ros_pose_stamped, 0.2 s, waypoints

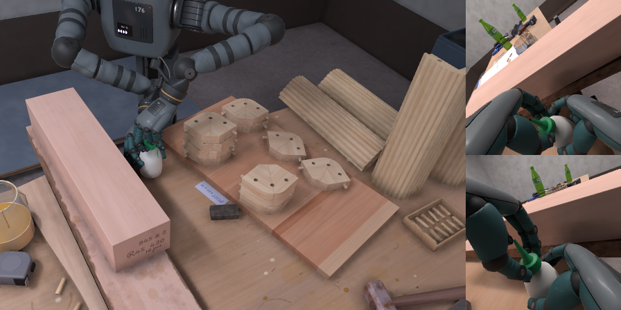R 447 171 53, 58 63 -52, 73 -68 -1, 52, tips 16 12 124, 24 78 125, 7 81 125, -10 42 56, -22 41 51. L 445 171 110, 0 1 -100, -83 56 1, 23, tips 16 -27 124, 23 -65 125, 6 -64 125, -10 -42 56, -22 -42 51. Camera 1313 502 921, -74 -9 -67, -21 97 10
right_pose: {position: {x: 0.4471, y: 0.1714, z: 0.0532}, orientation: {x: -0.799, y: -0.346, z: -0.450, w: 0.198}}
right_gripper: {position: 0.0524}
right_thumb: {thumb_x: 0.0161, thumb_y: 0.0118, thumb_z: 0.1243}
right_index: {index_x: 0.0244, index_y: 0.0775, index_z: 0.1254}
right_middle: {middle_x: 0.0067, middle_y: 0.0808, middle_z: 0.1250}
right_ring: {ring_x: -0.0104, ring_y: 0.0422, ring_z: 0.0558}
right_little: {little_x: -0.0219, little_y: 0.0414, little_z: 0.0508}
left_pose: {position: {x: 0.4447, y: 0.1708, z: 0.1097}, orientation: {x: -0.471, y: 0.882, z: 0.004, w: 0.001}}
left_gripper: {position: 0.0228}
left_thumb: {thumb_x: 0.0163, thumb_y: -0.0271, thumb_z: 0.1241}
left_index: {index_x: 0.0230, index_y: -0.0654, index_z: 0.1253}
left_middle: {middle_x: 0.0055, middle_y: -0.0644, middle_z: 0.1247}
left_ring: {ring_x: -0.0102, ring_y: -0.0417, ring_z: 0.0564}
left_little: {little_x: -0.0217, little_y: -0.0415, little_z: 0.0512}

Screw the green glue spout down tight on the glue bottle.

right_pose: {position: {x: 0.4479, y: 0.1712, z: 0.0527}, orientation: {x: -0.799, y: -0.346, z: -0.449, w: 0.199}}
right_gripper: {position: 0.0377}
right_thumb: {thumb_x: 0.0180, thumb_y: 0.0459, thumb_z: 0.1164}
right_index: {index_x: 0.0216, index_y: 0.0596, index_z: 0.1222}
right_middle: {middle_x: 0.0053, middle_y: 0.0638, middle_z: 0.1209}
right_ring: {ring_x: -0.0106, ring_y: 0.0425, ring_z: 0.0555}
right_little: {little_x: -0.0214, little_y: 0.0414, little_z: 0.0507}
left_pose: {position: {x: 0.4453, y: 0.1709, z: 0.1103}, orientation: {x: -0.343, y: 0.939, z: 0.001, w: 0.004}}
left_gripper: {position: 0.0079}
left_thumb: {thumb_x: 0.0162, thumb_y: -0.0568, thumb_z: 0.1129}
left_index: {index_x: 0.0210, index_y: -0.0493, index_z: 0.1201}
left_middle: {middle_x: 0.0055, middle_y: -0.0502, middle_z: 0.1185}
left_ring: {ring_x: -0.0104, ring_y: -0.0417, ring_z: 0.0565}
left_little: {little_x: -0.0213, little_y: -0.0415, little_z: 0.0510}
